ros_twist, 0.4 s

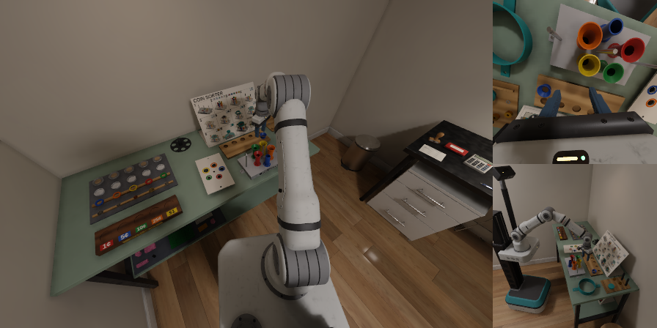R 712 -40 144, -1 0 -100, -71 70 1, 54. Base. Camera 0 139 748, 63 -9 -77, -14 -99 0

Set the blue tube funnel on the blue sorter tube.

twist: {linear: {x: 0.179, y: -0.091, z: -0.062}, angular: {x: 0.01, y: 0.00, z: -0.58}}
gripper: {position: 0.054}
cmd_vel: {linear: {x: 0.000, y: 0.000}, angular: {z: 0.000}}
